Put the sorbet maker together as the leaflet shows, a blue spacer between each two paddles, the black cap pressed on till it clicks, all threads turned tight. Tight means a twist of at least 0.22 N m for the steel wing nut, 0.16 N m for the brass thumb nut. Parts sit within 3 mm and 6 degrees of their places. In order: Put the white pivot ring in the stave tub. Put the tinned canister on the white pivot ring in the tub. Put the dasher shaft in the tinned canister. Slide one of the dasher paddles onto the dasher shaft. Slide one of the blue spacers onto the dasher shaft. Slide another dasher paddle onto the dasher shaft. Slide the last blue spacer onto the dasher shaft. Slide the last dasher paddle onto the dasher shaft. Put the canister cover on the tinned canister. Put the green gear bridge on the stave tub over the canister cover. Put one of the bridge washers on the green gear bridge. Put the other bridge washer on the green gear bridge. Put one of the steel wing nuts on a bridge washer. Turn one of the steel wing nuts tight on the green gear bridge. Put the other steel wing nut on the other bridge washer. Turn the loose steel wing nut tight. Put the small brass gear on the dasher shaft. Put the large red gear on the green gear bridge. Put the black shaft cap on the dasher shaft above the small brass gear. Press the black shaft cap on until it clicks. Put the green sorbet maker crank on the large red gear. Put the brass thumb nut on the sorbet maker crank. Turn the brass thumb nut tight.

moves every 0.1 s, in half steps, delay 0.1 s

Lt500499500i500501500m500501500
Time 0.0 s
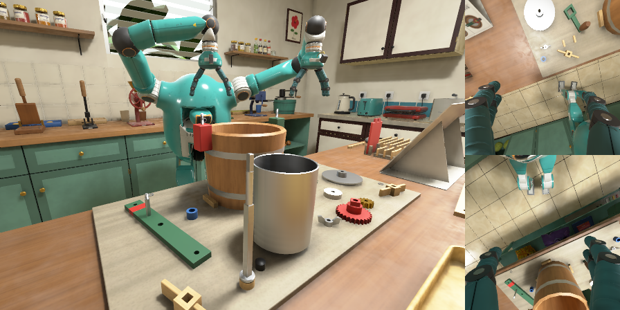C516 R480499474501600500598499519126t500425646i512574647m488574647e408458462 L578500477500600501402500480126t500575645i512426647m488426647e587467546

L482498498500492500500t500491500i500509500m500509500
L456496497500480500500t500488500i500512500m500512500
L426492493500468500500t500489500i500511500m500511500e496496479
L402490490500456500500t500492500i500511500m500511500e493494466
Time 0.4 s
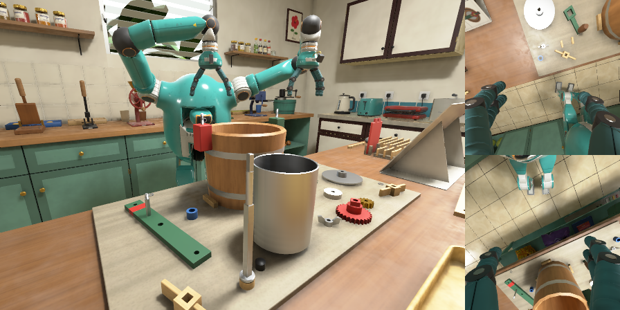C516 R480499474501600500598499519126t500425646i512574647m488574647e408458462 L572500477500600501404500470112t500565646i512436647m488436647e586466546

L390492490500450500500t500493500i500511500m500511500
L386490489500450502500t500494500i500511500m500511500
L400490492500454502500t500494500i500511500m500511500
L422492494500462502500t500494500i500511500m500511500
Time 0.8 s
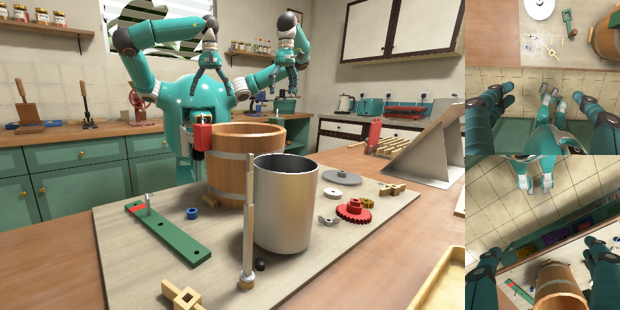C516 R480499474501600500598499519126t500425646i512574647m488574647e408458462 L549497475500600501421501439091t500556646i512449647m488449647e583462537

L450496496500476502500t500493500i500511500m500511500
L480498498t500492500i500511500m500511500
Lt500491500i500505500m500505500
Lt500491500i500505500m500505500
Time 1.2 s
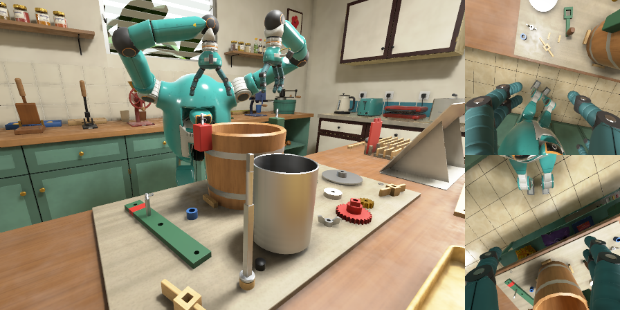C516 R480499474501600500598499519126t500425646i512574647m488574647e408458462 L540497474500600500430500428069t500548646i512462647m488462647e580459533

Lt500491500i500504500m500504500
Lt500490500
Lt500495499i500506499m500506499
R504502499498502498500 Li500501500m500501500
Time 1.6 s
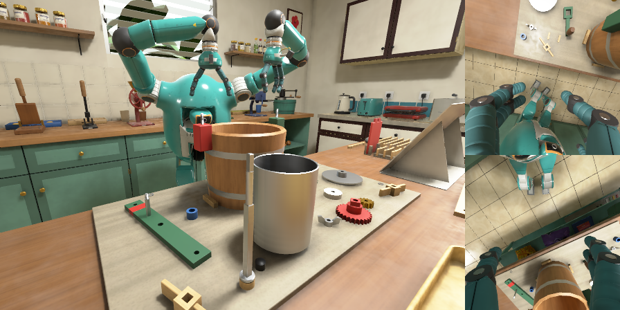C516 R480499474501600500598499519126t500425646i512574647m488574647e408458462 L540497474500600500430500428054t500537646i512466647m488466647e580459533

R509504496499504494500 Lt500494499i500504499m500504499
R511508494500506492500 Lt500498500i500499500m500499500
R516510493498506489500e492500498
R520510492497508485500e490498500
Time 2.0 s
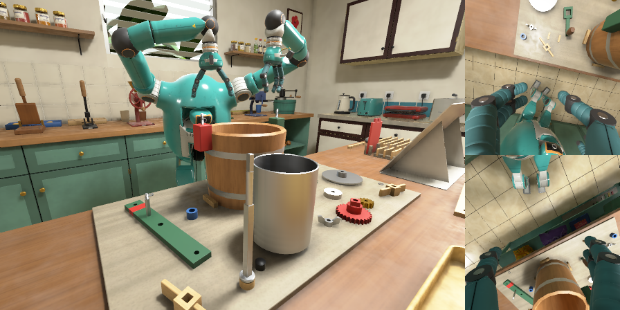C516 R482501473505600499599495515126t500425646i512574647m488574647e407458461 L540497474500600500430500428048t500533645i512468646m488468646e580459533

R524510491497510483500e486500499
R527512489496510479500e486502497
R531510488497510477500e484502497
R533510486497510475500e482504496
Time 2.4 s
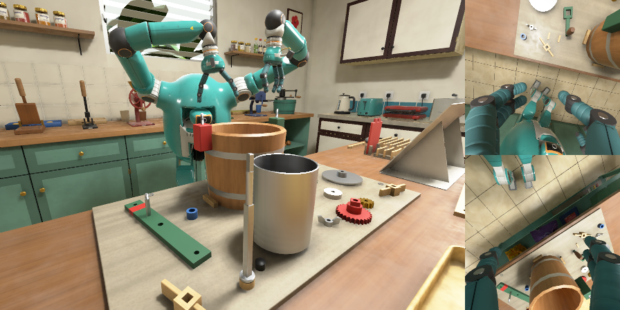C516 R488503471519598495598481509126t500425646i512574647m488574647e405458461 L540496474500600500430500428049t500534645i512467646m488467646e580459533

R536510485498512471500e480506496
R538506485498512469500e478502498
R539506489500510467500e476504497
R538502491501508464500e474506497
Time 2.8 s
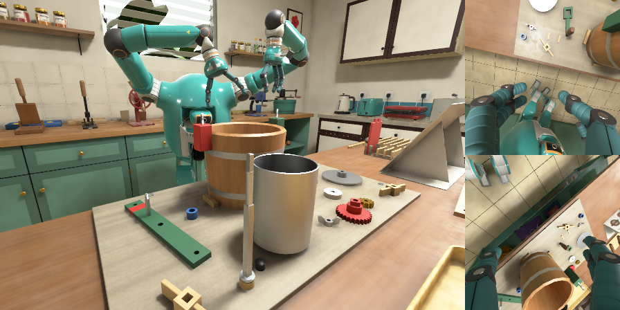C516 R496504468539592491592461501126t500425646i512574647m488574647e401459461 L540496474500600500430500428049t500534645i512467646m488467646e580459533

R538498491504508462500e470506496
R537492497504506460500e472506496
R534490503504502458500e472506498
R531484506506498458500e470508498
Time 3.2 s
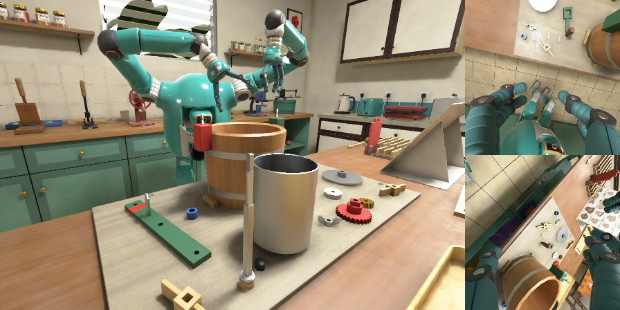C516 R505503466563577491577437496126t500425646i512574647m488574647e396460460 L540496474500600500430500428049t500534645i512467646m488467646e580459533

R529472506503494456500e469506500
R530456504493488452500e467506500
R528434502480480447500e469508500
R523418497464472448500e471504502
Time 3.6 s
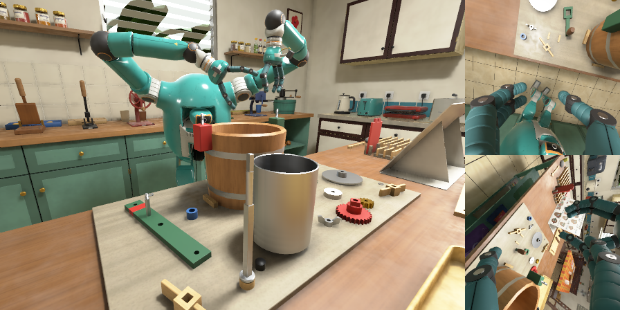C516 R512495467586552494552414502126t500425646i512574647m488574647e389461460 L540496474500600500430500428049t500534645i512467646m488467646e580459533

R515412497451470451500e475502503
R505410503442470456500e477502503
R498416512437468459500e477502503
R490428520434468462500e477506502
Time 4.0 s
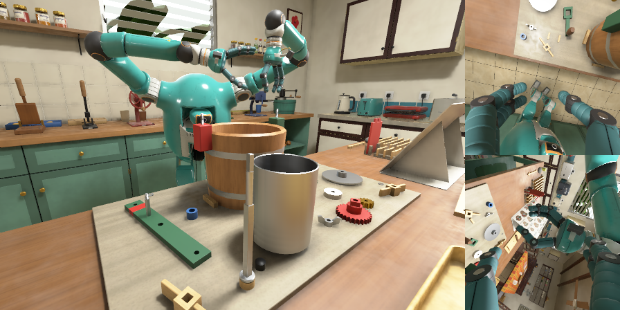C516 R515475468598519502516412545126t500425646i512574647m488574647e384461461 L540497474500600500430500428049t500534645i512467646m488467646e580459533

R480442529431466468500
R472460537430464472500
R465474540429464476500e479504504
R457490540428462481500e474504505
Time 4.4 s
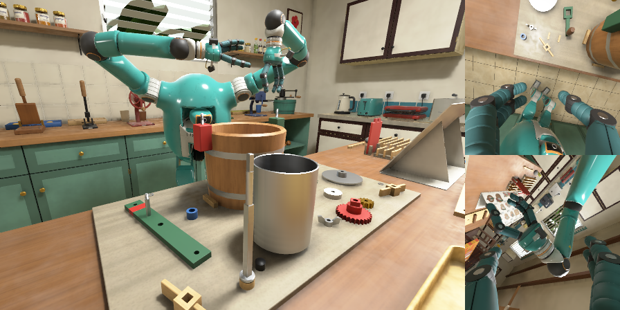C516 R510463475597502523482447583126t500425646i512574647m488574647e379461462 L540497474500600500430500428049t500534645i512467646m488467646e580459533

R445504538427462485500e470502508
R431520531426460491500e463500513
R418532520427460498500e460496518
R411544506429462506500e457494522
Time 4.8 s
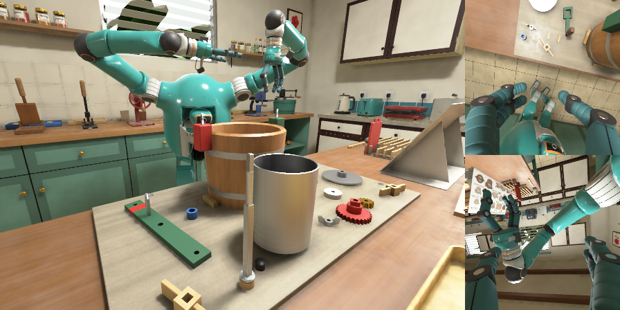C516 R497466483588513545454499589126t500425646i512574647m488574647e372462464 L540497474500600500430500428049t500534645i512467646m488467646e580459533

R407552494434466513500e457496522
R404558479437470518500e459498522
R401562466440474523500e463498523
R398560457445478528500e465498523
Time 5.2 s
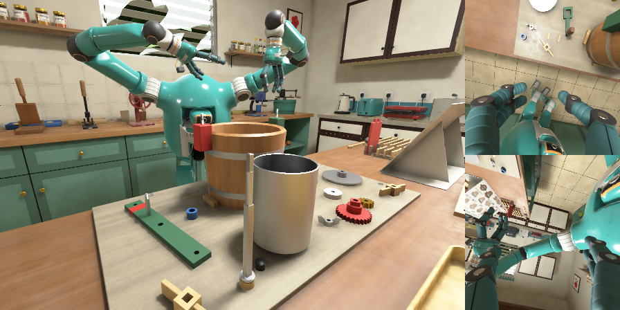C516 R476478481573546550434532567126t500425646i512574647m488574647e362461469 L540497474500600500430500428049t500534645i512467646m488467646e580459533

R396554448451482531500e467498524
R393548442454486534500e469500522
R393542442458488536500
R393534442462492537500
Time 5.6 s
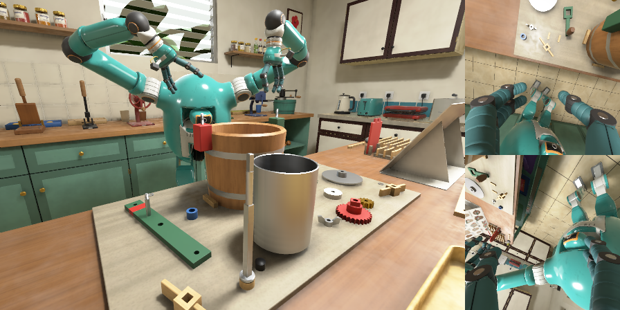C516 R453491469553577535419535546126t500425646i512574647m488574647e354462474 L540496474500600500430500428049t500534645i512467646m488467646e580459533

R397526444468496536500
R400518447472498535500
R405512454477500532500
R412506460480502531500
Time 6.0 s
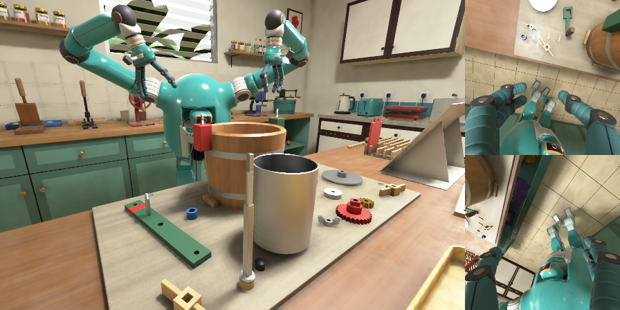C516 R430497457530594516410522537126t500425646i512574647m488574647e348462479 L540497474500600500430500428049t500534645i512467646m488467646e580459533

R419502467484504529500
R428498473487504526500
R437496477489504522500
R446496483490504518500
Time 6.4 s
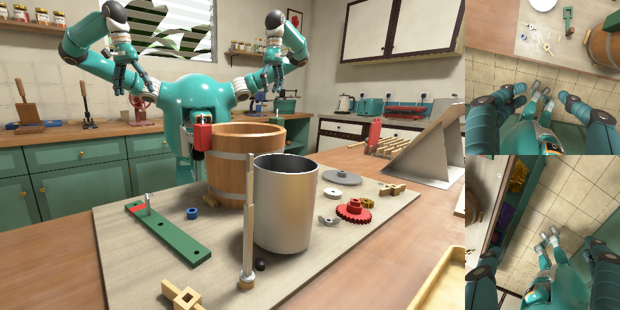C516 R412497450511599505408508538126t500425646i512574647m488574647e344463482 L540497474500600500430500428049t500534645i512467646m488467646e580459533

R458498487493504515500
R469498492496504511500
R481498494
R490498498499500504500
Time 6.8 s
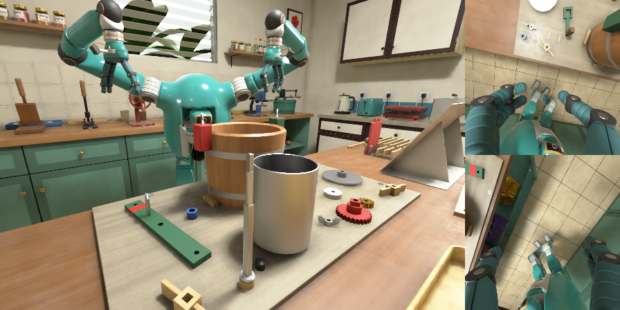C516 R403497447501600500409501541126t500425646i512574647m488574647e343463484 L540497474500600500430500428049t500534645i512467646m488467646e580459533

hold
hold
hold
B502499503
B509495511
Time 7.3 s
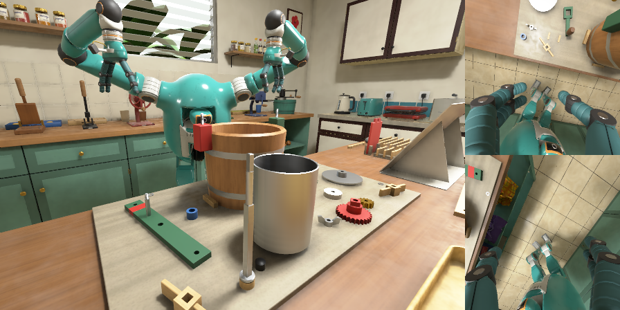C516 R402497447500600500409500541126t500425646i512574647m488574647e342463484 L540497474500600500430500428049t500534645i512467646m488467646e580459533

B519490525
B530485539
B540480551
B548477561
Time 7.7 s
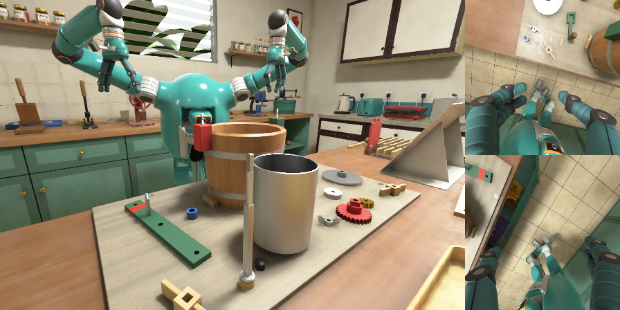C516 R408496437500600500406500534126t500425646i512574647m488574647e346463469 L543496473500600500435500424049t500534645i512467646m488467646e580459534

B554475568
B557473573
B558473574
B557474573
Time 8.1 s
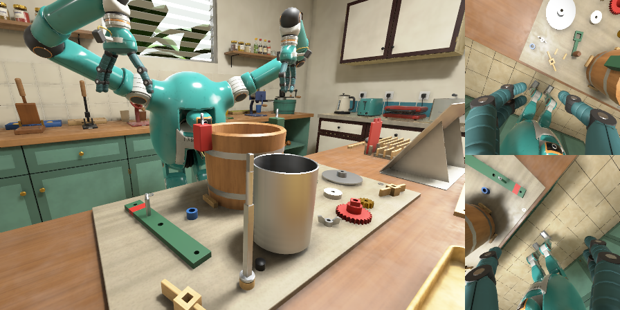C516 R429496406500600500401500515126t500425646i512574647m488574647e361463425 L554496468500600500452500412049t500534645i512467646m488467646e578459535

B555475570
B549477563
B542480554
B533484542
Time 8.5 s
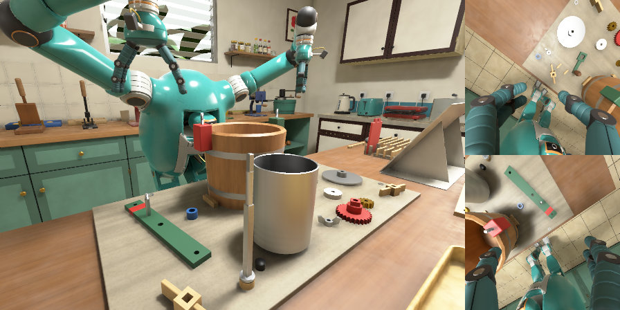C516 R457497379499600500400499494126t500425646i512574647m488574647e387463384 L567497466500600500471500404049t500534645i512467646m488467646e576459537

B523488530
B512494516
hold
hold
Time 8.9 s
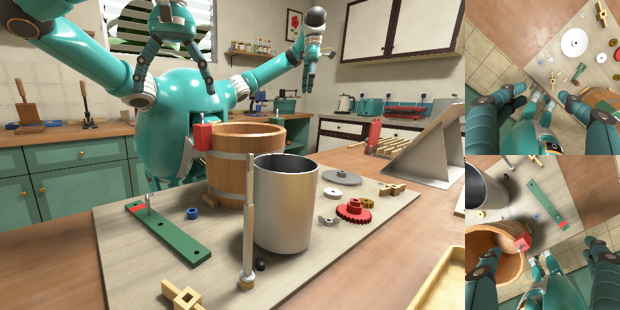C516 R472497368499600500401499484126t500425646i512574647m488574647e402463367 L573497465500600500481500402049t500534645i512467646m488467646e575459537

hold
hold
hold
hold
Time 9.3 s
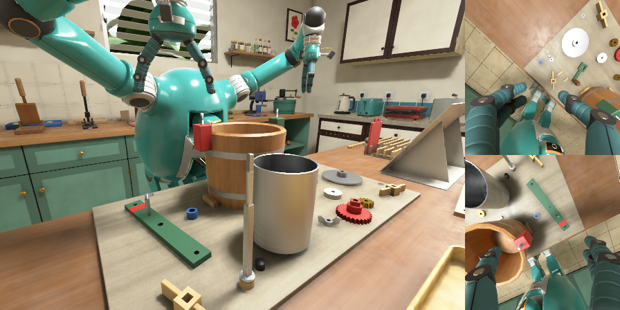C516 R472496369500600500401500484126t500425646i512574647m488574647e402463367 L573496466500600500480500402049t500534645i512467646m488467646e575459538

hold
hold
B505497500
B512494500
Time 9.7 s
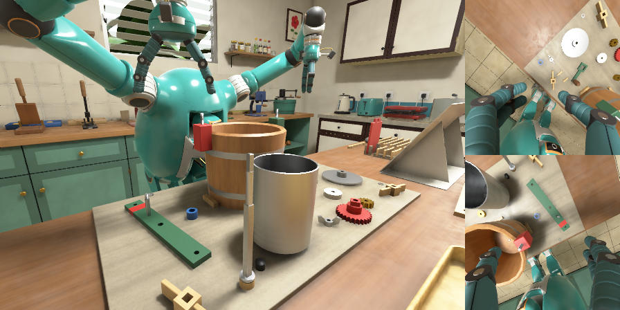C516 R472496369500600500401500484126t500425646i512574647m488574647e402463367 L573497466500600500480500402049t500534645i512467646m488467646e575459537

B514493500
hold
hold
hold
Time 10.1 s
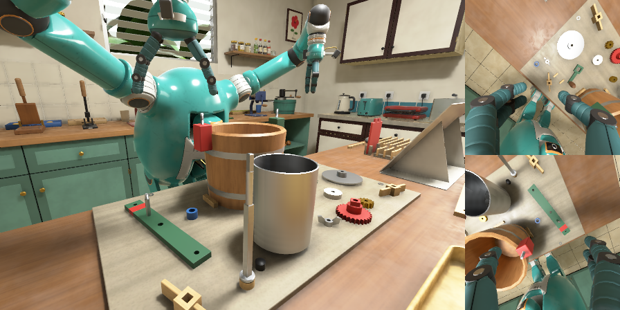C516 R474497363499600500401500484126t500425646i512574647m488574647e403463362 L575497460500600500480500402049t500534645i512467646m488467646e576459533

L498520481500502500500t500505500i500495500m500495500 B500500500
L501544445500506500500t500508500i500493500m500493500
L502562421500508500500
L499570414500508500500i500496500m500496500
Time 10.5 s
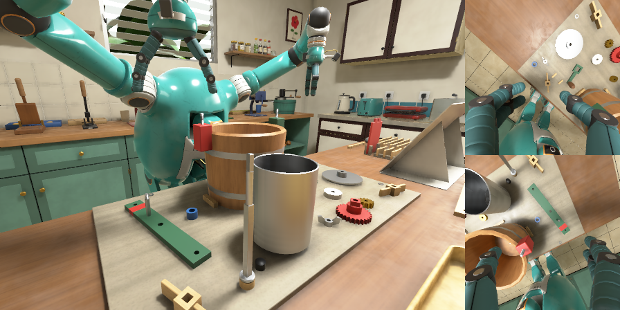C516 R473496364500600500401500484126t500425646i512574647m488574647e403463363 L574501456500600500478500402057t500537645i512464646m488464646e577459529

L497574416498508500500t500501500
L499574412498508500500e506508418
L500574408498508500500e503512415
L498576408498508500500e501520413
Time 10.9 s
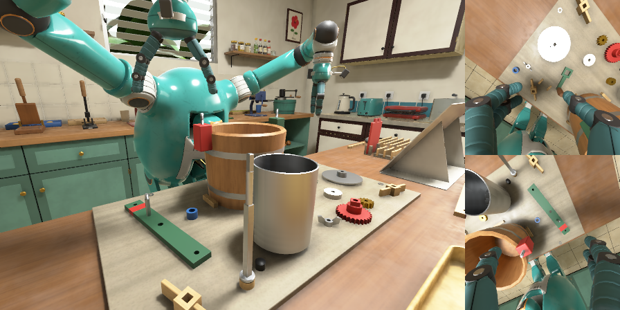C516 R473496364500600500401500484126t500425646i512574647m488574647e403463363 L574516438500600501473500404064t500541645i512460646m488460646e579460511

L498576410498508500500e498528408
R500500500 L499574412498508500500e494532411
L499576412498508500500
L500574410498508500500
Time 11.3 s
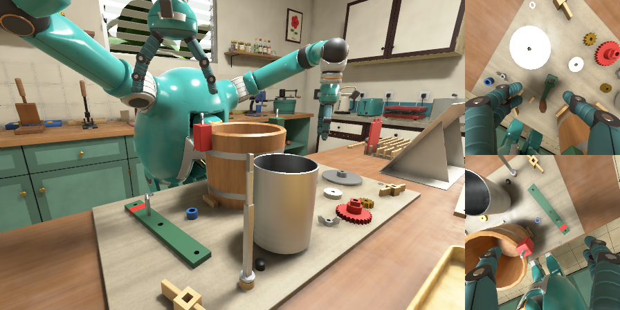C516 R473497364500600500401500484126t500425646i512574647m488574647e403464362 L574533418500600501467500406064t500541645i512460646m488460646e579466491

L498574410498510500500
L497574412498508500500
L499562424498506500500
L500550441498506500500
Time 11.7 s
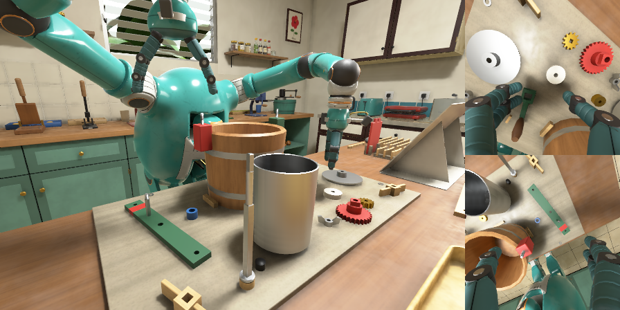C516 R473497364500600500401500484126t500425646i512574647m488574647e403464362 L574549399499600500461500408064t500541645i512460646m488460646e574477472

L500526467
hold
hold
L500500500
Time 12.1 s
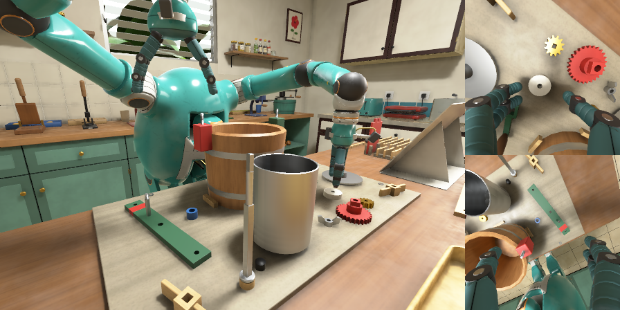C516 R473497364500600500401500484126t500425646i512574647m488574647e403464362 L574555391499600500458500409064t500541645i512460646m488460646e570483464

hold
hold
hold
L501520504
L500540508
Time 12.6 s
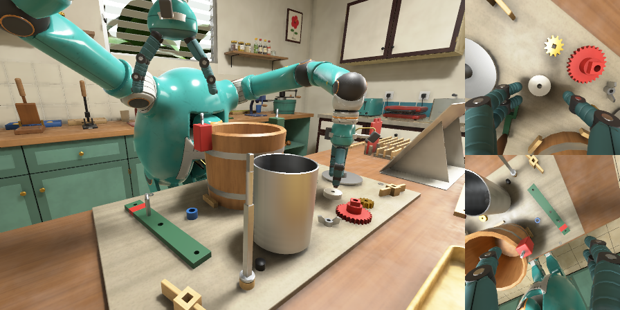C516 R473497364500600500401500484126t500425646i512574647m488574647e403464362 L574555391500600500458500409064t500541645i512460646m488460646e570483464

L500548508
L499544504
L500536502
L500528502
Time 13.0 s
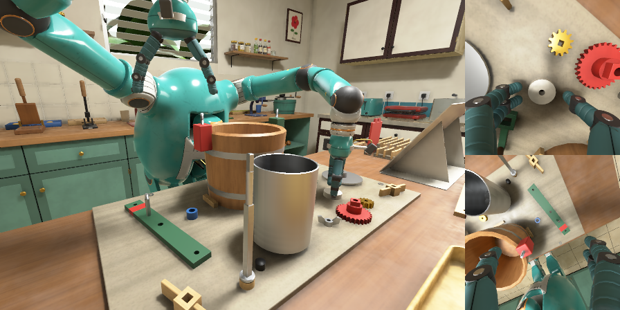C516 R473497364500600500401500484126t500425646i512574647m488574647e403464362 L574564392500600500458500409064t500541645i512460646m488460646e572487464

L500514500
hold
hold
hold
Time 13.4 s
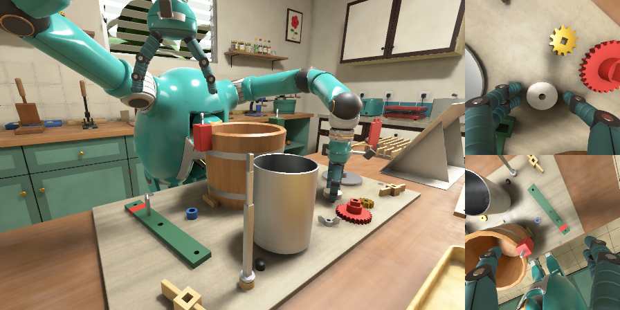C516 R473496364500600500401500484126t500425646i512574647m488574647e403464362 L574567392500600500458500409064t500541645i512460646m488460646e571489464

Li500500501m500500501
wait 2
L500504502t500495500i500505500m500505500
L500500502
L500498502t500495500i500505500m500505500
Lt500495500i500505500m500505500
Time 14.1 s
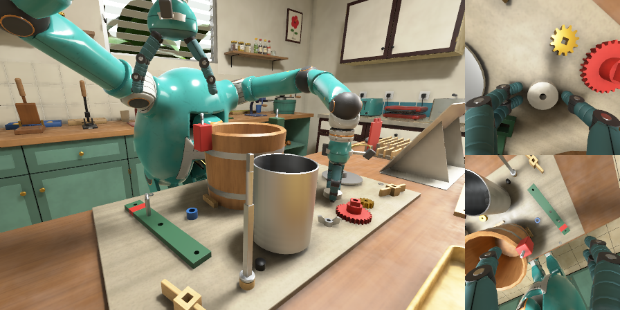C516 R473497364500600500401500484126t500425646i512574647m488574647e403464362 L574567393500600500458500409059t500538645i512462646m488462646e571489464

Lt500495500i500505500m500505500
Lt500495500i500505500m500505500
Lt500495500i500505500m500505500
Lt500495500i500505500m500505500
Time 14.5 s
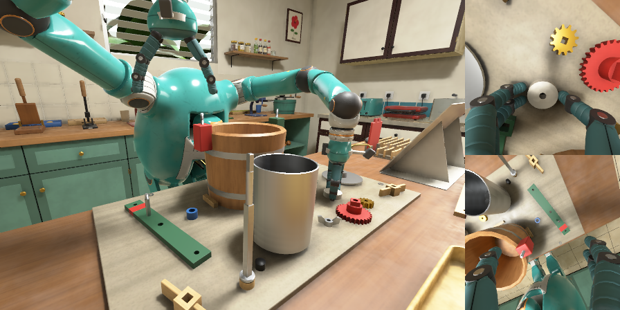C516 R473497364500600500401500484126t500425646i512574647m488574647e403464362 L574567392500600500458500409048t500532645i512467647m488468647e572489464

Lt500495500i500505500m500505500
Lt500500499i500505500m500501500
Lt500497499i500502499m500502499
Lt500491498i500505499m500506499
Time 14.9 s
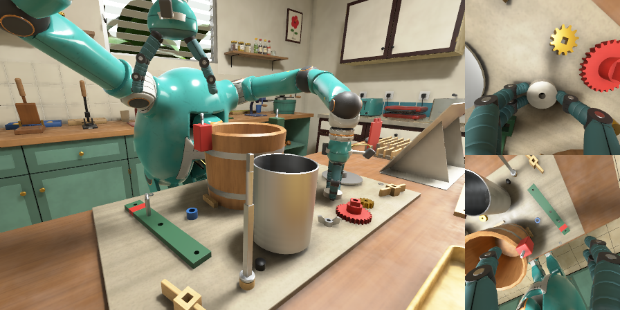C516 R473497364500600500401500484126t500425646i512574647m488574647e403464362 L574567392500600500458500409042t500530645i512472647m488471647e572488464

Lt500486497i500508498m500509498
Lt500486496i500509498m500510498
L500494500i500511497
L500466500m500511497
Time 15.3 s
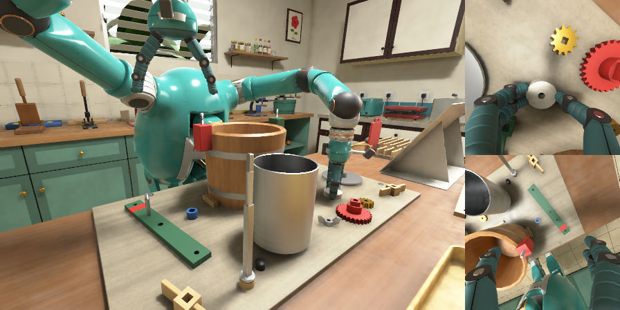C516 R473497364500600500401500484126t500425646i512574647m488574647e403464362 L574567392500600500458500409039t500527645i512472647m488472646e572489464

L500430500m500511498e496458507
L500402500e493444507
L502386500
L500380500
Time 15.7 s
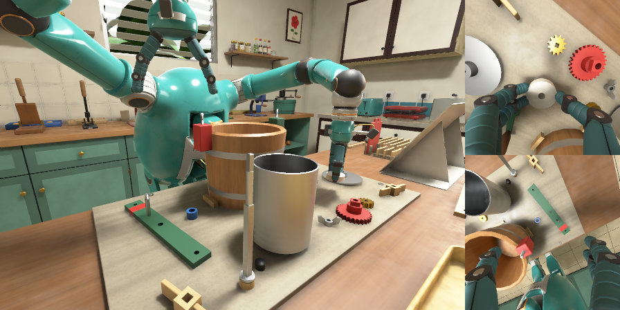C516 R473496364500600500401500484126t500425646i512574647m488574647e403463362 L574550392500600499458499409038t500527645i512472646m488472647e571481466

L494382501
L482384500
L461392502
L434408505
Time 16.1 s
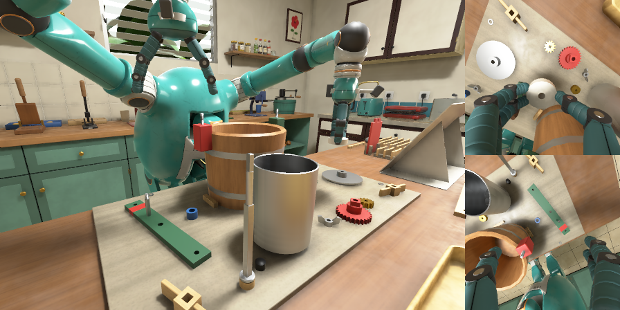C516 R473497364499600500401500484126t500425646i512574647m488574647e403463363 L571525393499600499458499409038t500527645i512472646m488472647e568470467

L409430508
L394456509e473456503
L384474509
L382484511
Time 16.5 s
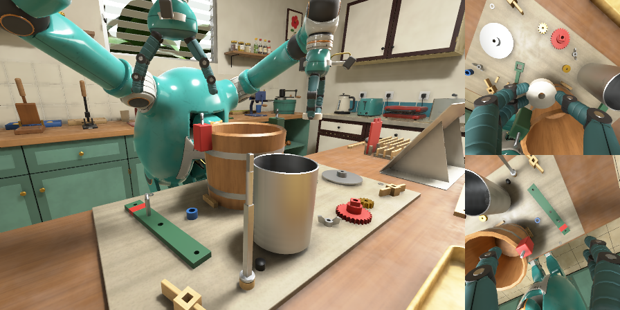C516 R473497364500600500401500484126t500425646i512574647m488574647e403463362 L551512394500600499458499409038t500527645i512472646m488472647e563459468

L382486511
L382488511
L382490511
L384490509e449474478
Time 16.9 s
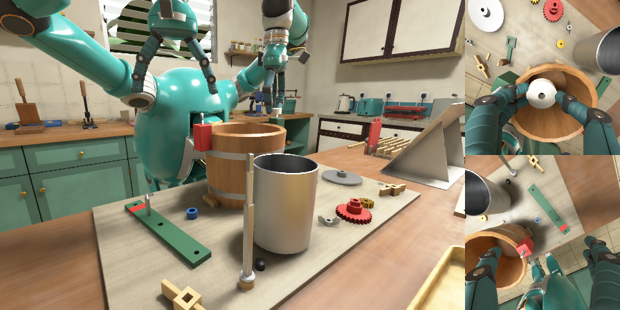C516 R473497364500600500401500484126t500425646i512574647m488574647e403463362 L525509397500600499459499409038t500527645i512472646m488472647e556453466

L392496509e447476477
L421506508
L454520505
L481546502
